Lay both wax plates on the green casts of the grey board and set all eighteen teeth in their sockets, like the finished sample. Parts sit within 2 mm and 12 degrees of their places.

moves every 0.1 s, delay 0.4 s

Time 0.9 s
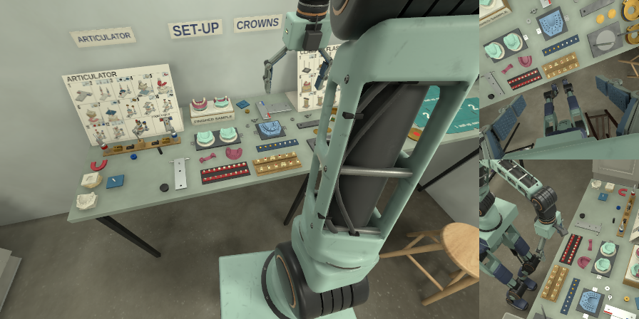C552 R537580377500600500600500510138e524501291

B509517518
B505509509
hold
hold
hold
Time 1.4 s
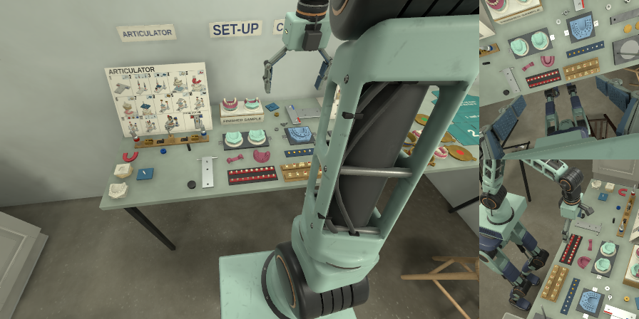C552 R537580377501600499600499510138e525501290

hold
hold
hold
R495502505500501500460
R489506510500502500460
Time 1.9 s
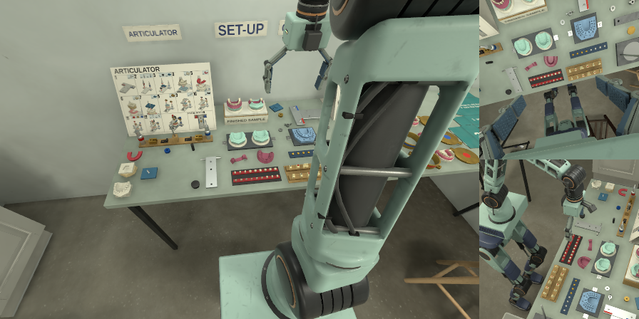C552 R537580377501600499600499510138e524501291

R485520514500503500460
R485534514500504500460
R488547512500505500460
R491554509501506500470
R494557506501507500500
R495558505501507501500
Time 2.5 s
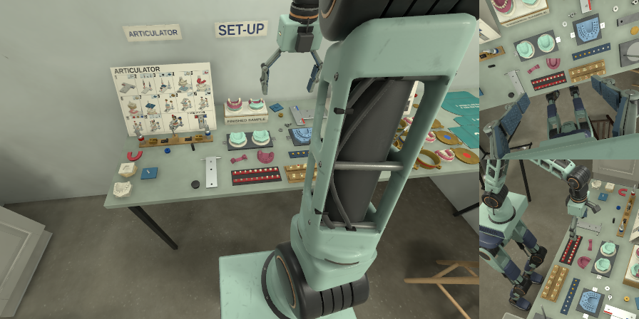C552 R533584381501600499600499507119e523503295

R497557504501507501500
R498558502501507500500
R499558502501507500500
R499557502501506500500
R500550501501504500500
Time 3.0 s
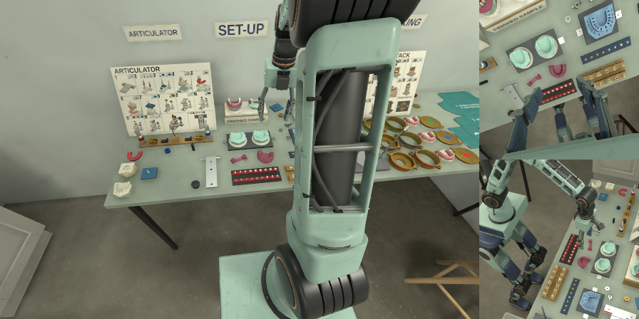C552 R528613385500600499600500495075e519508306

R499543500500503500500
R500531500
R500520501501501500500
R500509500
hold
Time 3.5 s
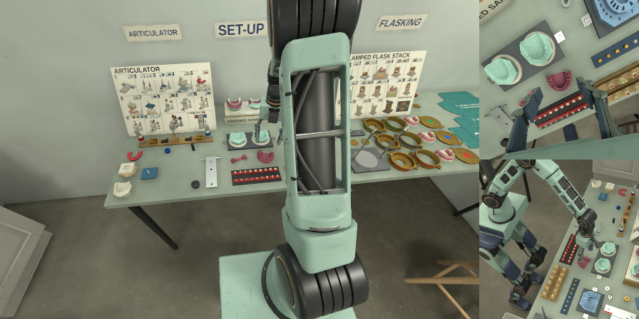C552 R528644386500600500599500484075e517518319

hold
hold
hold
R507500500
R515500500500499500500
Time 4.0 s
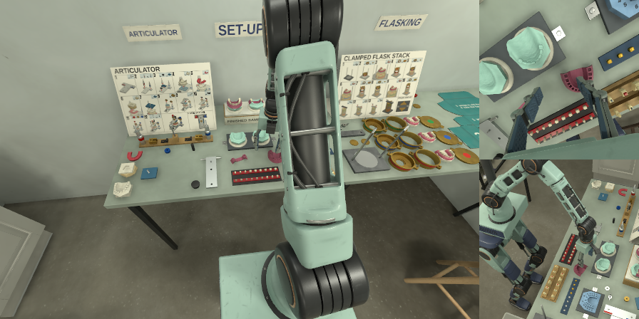C552 R527655386500600500598500482075e517522324

R523500500
R528500500500499500500
R525501500500499500500
R516502500
R508501500
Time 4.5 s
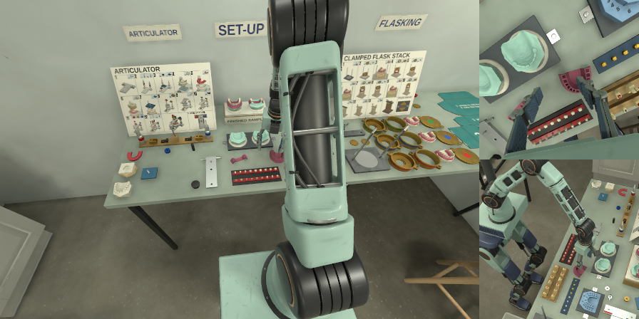C552 R532654386500600500598500483075e518522324

hold
hold
hold
R500507500
R499514500
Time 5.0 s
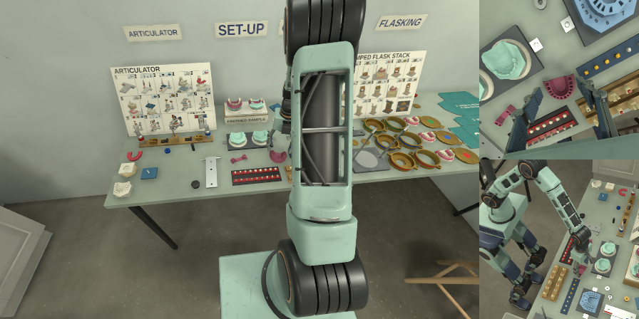C552 R541655386500600500599500484075e524523325

R499513501
R500508500
hold
hold
hold
R500500500500500500484
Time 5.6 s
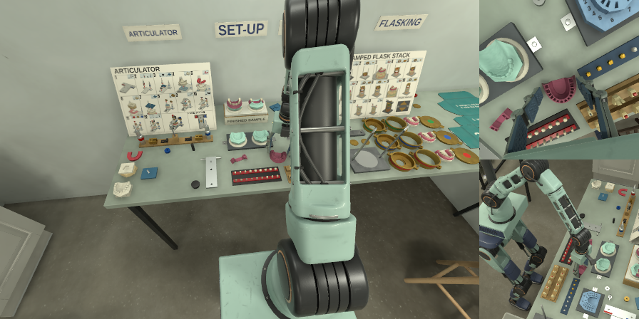C552 R541659386500600500599500484075e524525327

hold
hold
hold
hold
hold
R500496500
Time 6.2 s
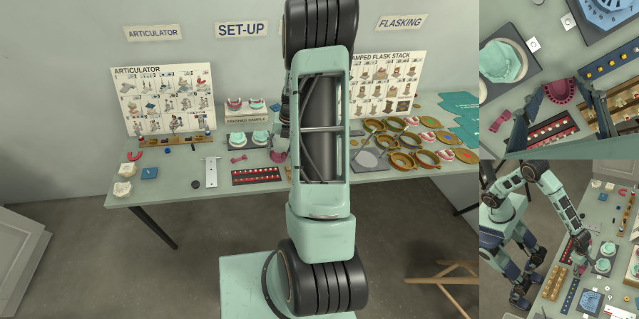C552 R541660386500600500599500484069e524525328

R500488500e496495495
R497476501500499500500
R492465504500498500500
R481464509499497500500
R467472516499496500500
R456484522500494500500
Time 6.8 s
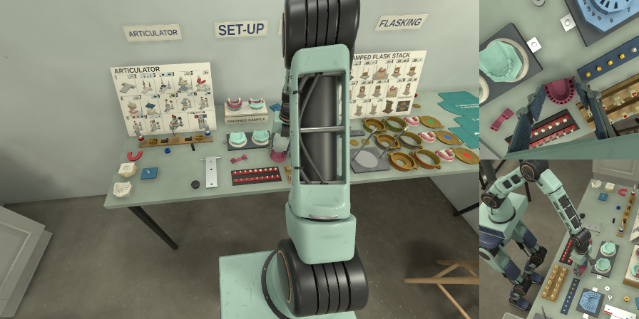C552 R541659386500600500599500483063e524524327

R452494524500493500500
R450500525500492500500
R449503525500491500500
R452505523500492501500
R457507521501493501500
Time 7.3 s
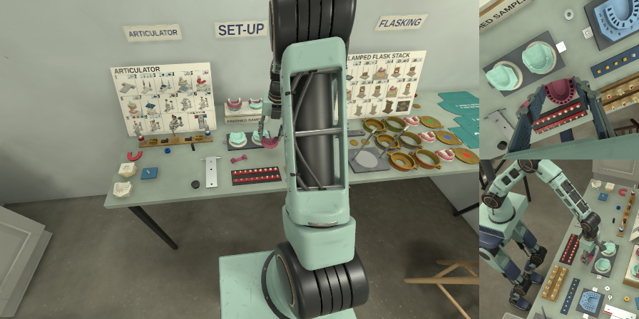C552 R528642393500600500600500491063e517520322

R467510517501494501500
R480512510501496500500
R491509505501497501500
R497504502
R500501500500500500500
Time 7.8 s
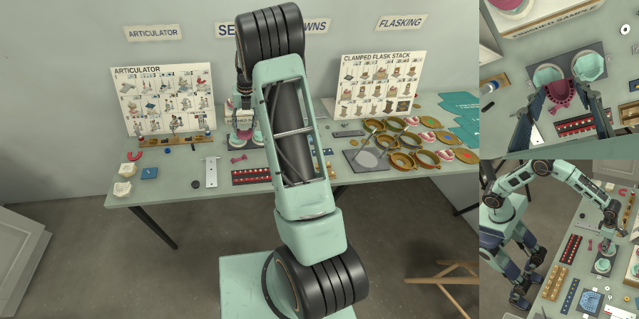C552 R501644406500600499600500505063e507531330

R500500500
hold
hold
hold
R501504500
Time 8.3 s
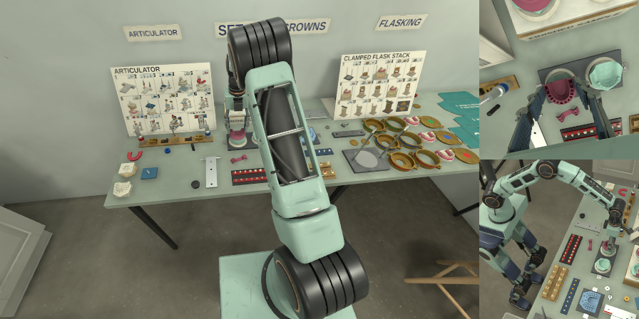C552 R496647409500600500599500510063e505535332

R501507500
R501509500
R500508500
R500506500
R500504500
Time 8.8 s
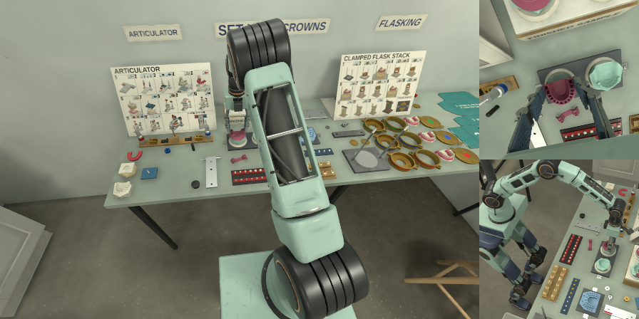C552 R496648409500600500599500510063e505536333

R500503500
hold
R500501500
hold
hold
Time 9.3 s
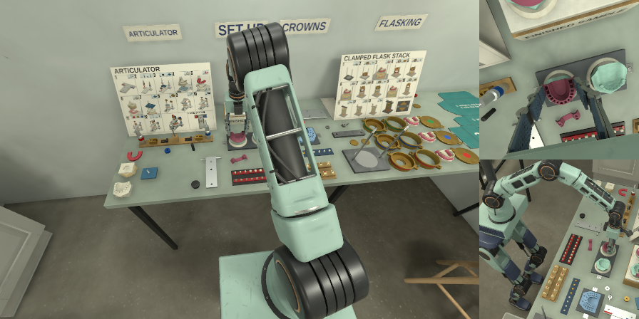C552 R496652409500600500599500510063e505537334

R500501500500500500512
hold
hold
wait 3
R500496499
R500490498500499500500
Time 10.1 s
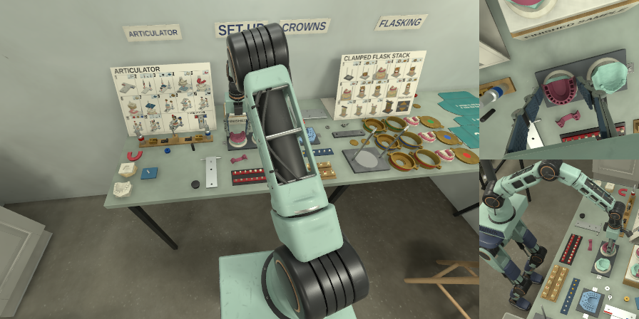C552 R496652409500600500599500510075e505537334

R501488488500497500500
R502491473500494500500
R502496460500490500500
R503500451500487500500
R503506451500487500500
R502512459499489500500
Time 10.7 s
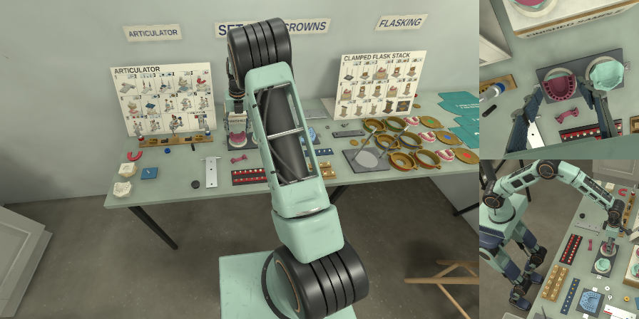C552 R496650408500600500599500511075e505534332

R502515473499492500500
R501515487499496500500
R500511496
R500506499
hold
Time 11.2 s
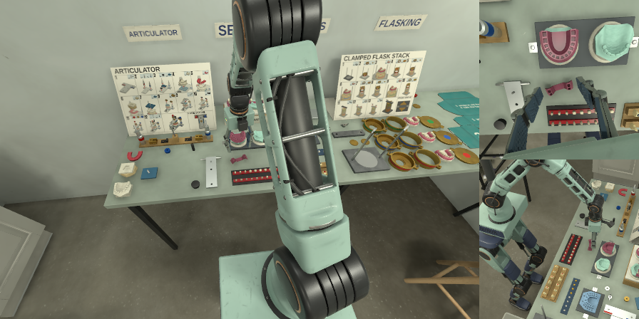C552 R497650384500600501594500533075e508520320

hold
hold
R500507501
R500513500e494507506
R500512500500499500500
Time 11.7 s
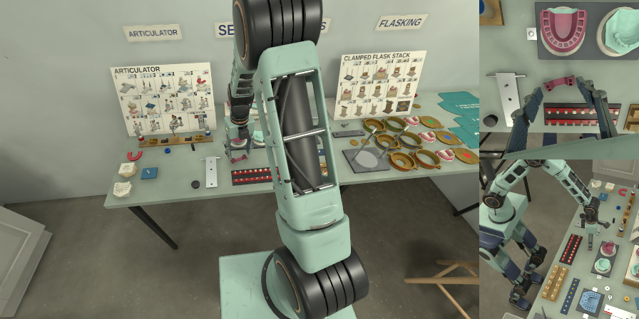C552 R498655380500600500593500536075e508521320

R500507500
R500503500
hold
hold
hold
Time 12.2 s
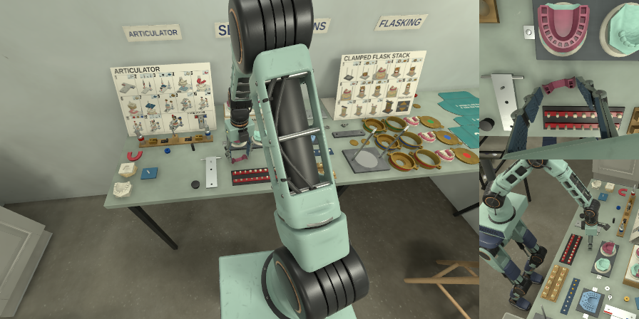C552 R498659380500600500593500537075e506523322

R500500500500500500484
hold
hold
hold
hold
hold
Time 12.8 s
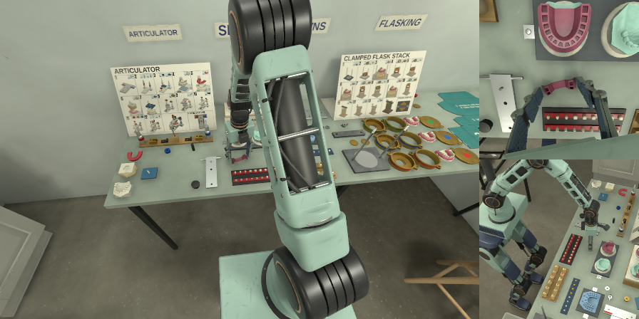C552 R498660380500600500593500537075e506523323

R500496500
R500488500
R502477503500501500500
R506467508500502500500
R515468518500504500500
R526479530500506500500
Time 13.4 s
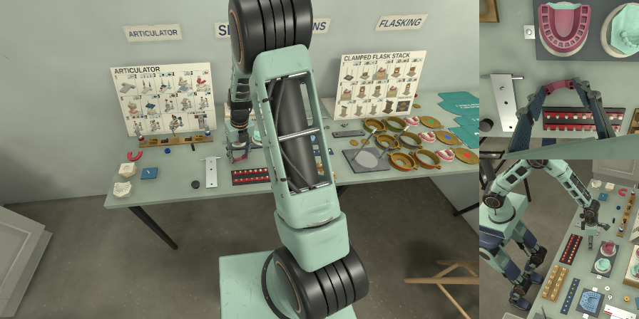C552 R498659380500600500593500537063e506523322

R533490540499509500500
R534498542499510500500
R532502540501510499500
R530503537501510499500
R523504529501508500500
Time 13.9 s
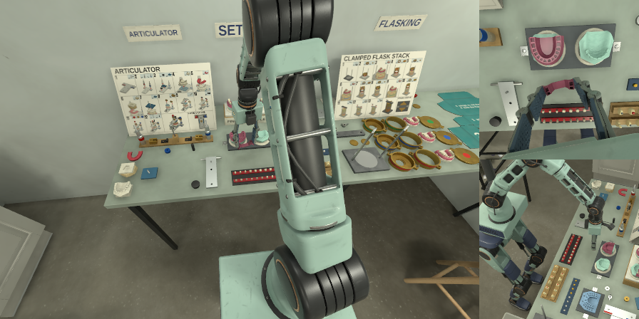C552 R506645390500600500595500530063e510520320

R516506519501506500500
R508505510501504500500
hold
hold
hold
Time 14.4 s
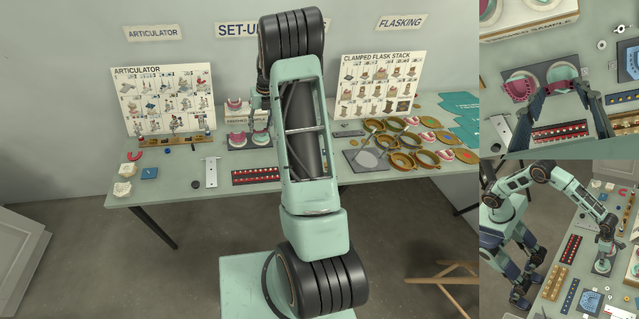C552 R521646408500600499599500514063e516532332

R500500500
R500501500
R500504501
R500507502
R500509502
R500509500
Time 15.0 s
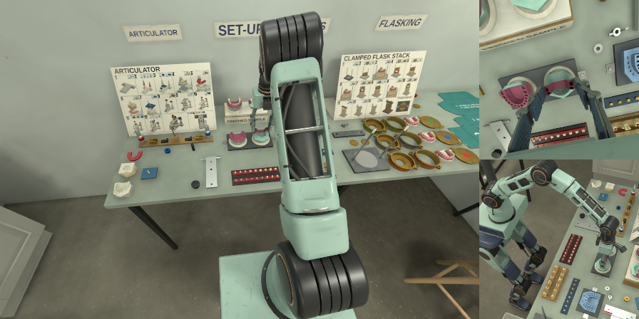C552 R523647411500600500599500510063e517534334

R500507500
R500504500
R500503499
hold
R500501499
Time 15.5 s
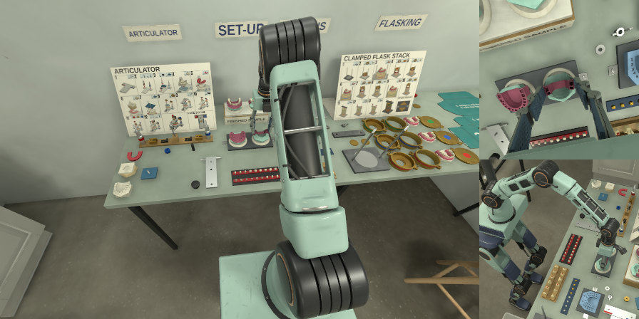C552 R523651411500600500599500510063e517536336

hold
hold
R500501499500500500512
hold
hold
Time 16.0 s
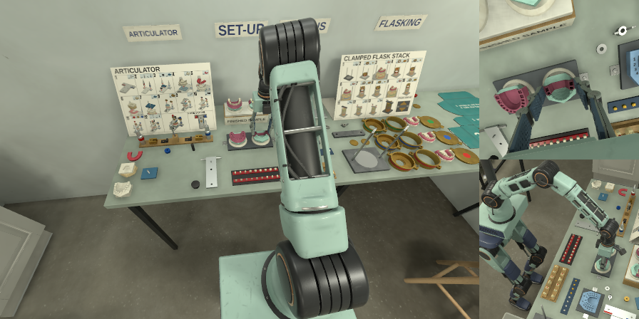C552 R523652411500600500599500510063e517536336

hold
R499496499
R498490497500498500500
R494488489500493500460
R488492475500487500460
R481496464500481500460
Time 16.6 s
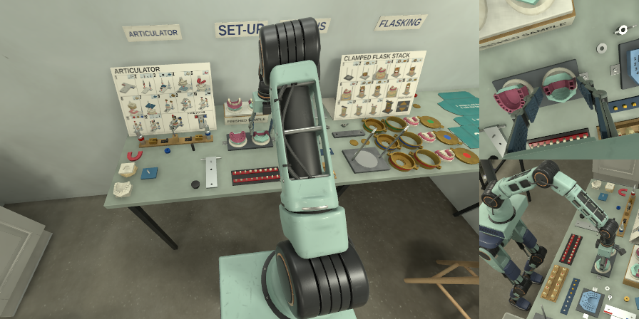C552 R523652410500600500599500510075e517536336

R477497455500475499460
R476499452500469499461
R475500451499463500500
R476501452499459500500
R476501452499456500500
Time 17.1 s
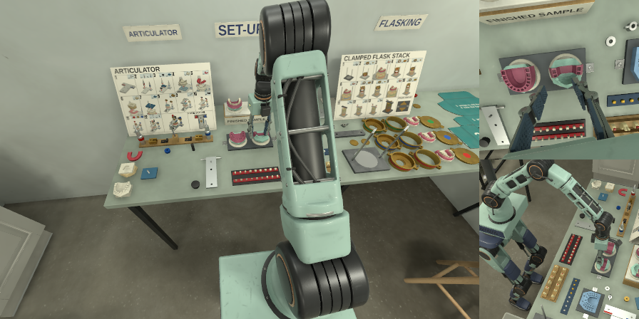C552 R518648401500600500596500529049e516527329

R475503451499457499500
R475506452499462499500
R477510457499468500500
R482514464499474500500
R487516475499480500500
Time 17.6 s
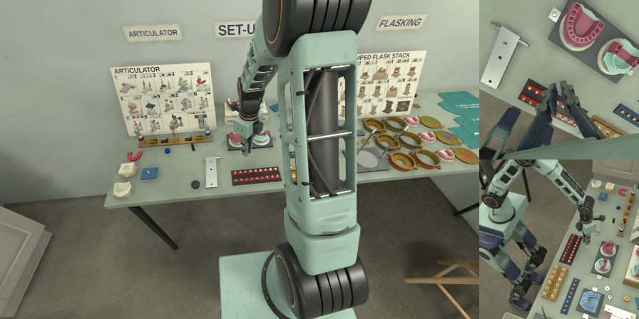C552 R504648374500600501553500585011e517514314

R493516488499486501500
R498512496500492501500
R501505499500497500500
hold
hold
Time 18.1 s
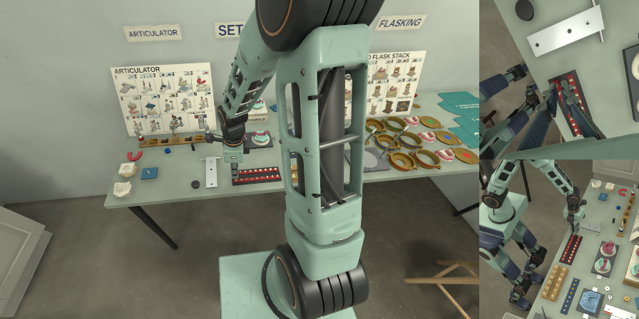C552 R493654353501600500498500600011e514511309

R500500501
hold
R500501500
R500506500
R501510500
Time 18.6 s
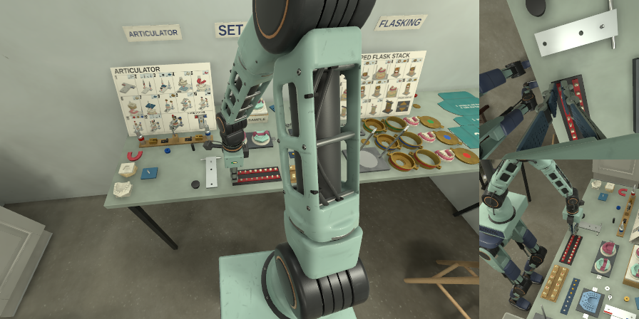C552 R492657351500600500490500599011e514512311

R500509500
R500506500
R500503500
hold
hold
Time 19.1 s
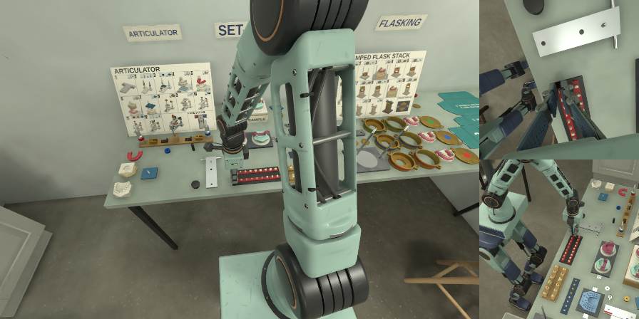C552 R492660352500600500490500600011e514513312

hold
R500500500
hold
hold
R500500500500500500497
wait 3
R500495500
R500487501500499500500
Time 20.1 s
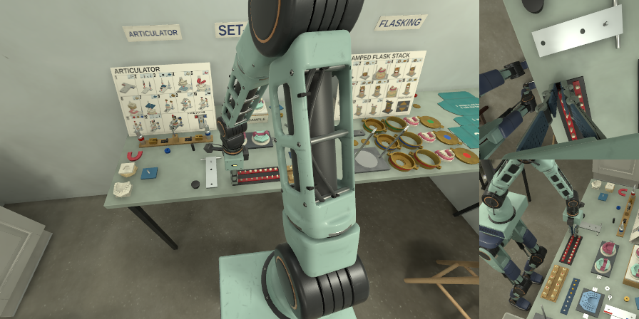C552 R492661351500600500490500600008e513514313

R501478508500498500500
R502470522500497500500
R502471537500495500500e508499500
R504480551500494500500e505509514
R504490558499493500500
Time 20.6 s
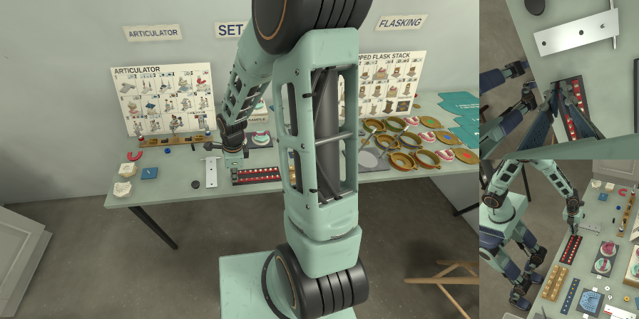C552 R492657352500600500489500599006e514513312

R505496561500492500500
R504499558501492500500
R503502552501493500500
R503504542501494500500
R502506527501496500500
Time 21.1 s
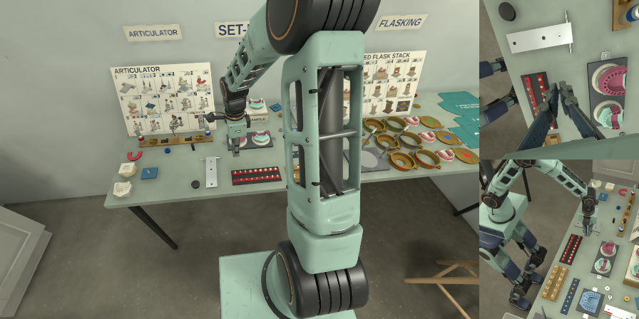C552 R494646377500600499478501598006e518515315

R501505514501498501500
hold
R500501501501500500500
hold
hold
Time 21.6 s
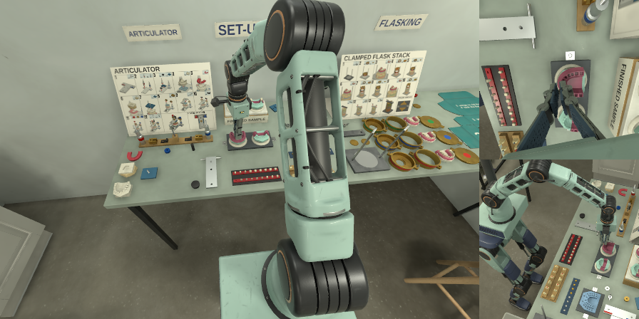C552 R496647399500600499468501595006e520528330

R500502500
R500505500
R500507500
R500507500
R500505499
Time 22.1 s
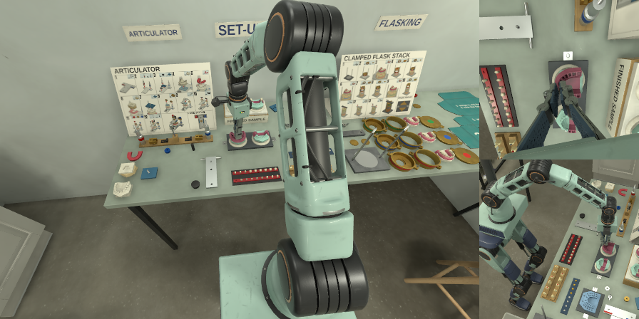C552 R496648400500600500468500595006e520529331

R500503499
R500502500
hold
hold
hold
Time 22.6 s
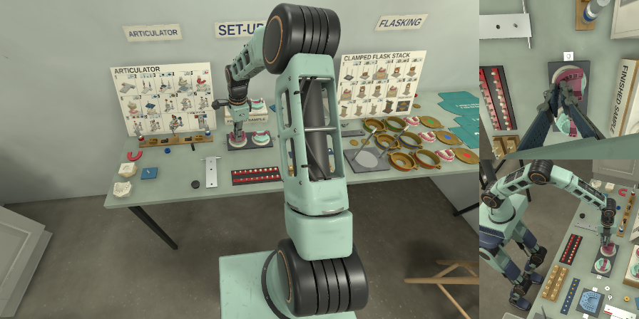C552 R496651400500600500468500595006e520530332

R500500500500500500504
hold
hold
hold
hold
hold
